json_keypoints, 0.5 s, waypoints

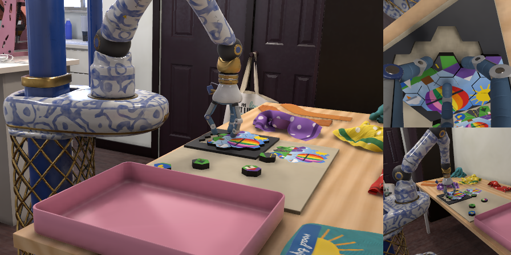R 428 -1 40, 1 0 -100, 97 25 1, 51, tips 0 -33 147, 29 17 146, -29 17 147. Base. Camera 565 -1330 382, -18 95 -24, 98 19 3
{"arm": {"points": [427.4, -1.3, 160.0, 393.9, -9.7, 39.7, 462.7, 8.2, 40.3], "thumb": [0.0, -33.3, 146.8], "index": [28.7, 16.9, 146.4], "middle": [-29.3, 17.1, 146.6]}, "base": [0.0, 0.0, 0.000]}

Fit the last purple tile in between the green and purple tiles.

{"arm": {"points": [441.2, -39.5, 184.1, 408.7, -49.4, 63.8, 475.7, -28.4, 64.4], "thumb": [0.0, -33.1, 146.8], "index": [28.8, 17.4, 146.7], "middle": [-28.3, 17.1, 146.5]}, "base": [-0.1, 0.2, 0.000]}
